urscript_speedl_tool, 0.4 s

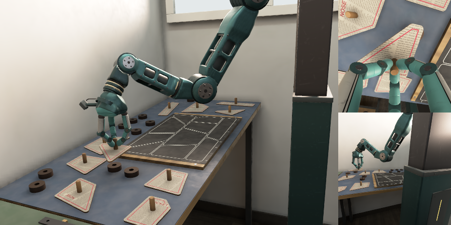R -191 341 920, -1 100 0, 67 1 74, 7, tips 0 -12 151, 10 6 151, -10 6 151. Base. Camera 1287, -2 27 96, 100 6 0

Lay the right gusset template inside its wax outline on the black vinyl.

speedl(in_tool([0.134, 0.192, -0.028, -0.01, -0.02, 0.05]), a=5)
rq_move(219)
set_thumb([0.000, 0.000, 0.000])
set_index([0.000, 0.000, 0.000])
set_middle([0.000, 0.000, 0.000])
set_base([0.000, 0.000, 0.000])
